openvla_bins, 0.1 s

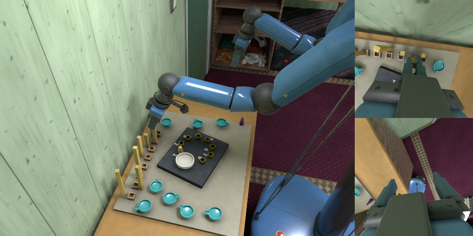R 285 -280 1421, -12 66 74, 47 -62 63, 94. L -95 23 1168, -30 62 73, 30 -66 69, 12. Camera 935, -3 -73 -69

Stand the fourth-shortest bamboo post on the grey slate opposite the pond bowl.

128 128 128 128 128 128 255 133 124 123 129 126 125 1
